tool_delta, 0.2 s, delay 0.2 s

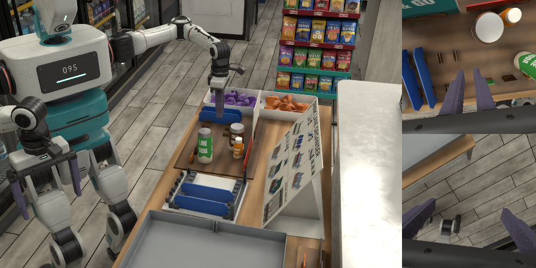R -386 730 845, 0 100 0, -78 0 -62, 128. L 66 835 1483, 0 100 0, -26 0 -97, 18. Base. Camera 968, 0 53 85, 100 1 0

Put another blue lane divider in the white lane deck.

R500500500500500500500 L466405499500499499500 B500500500
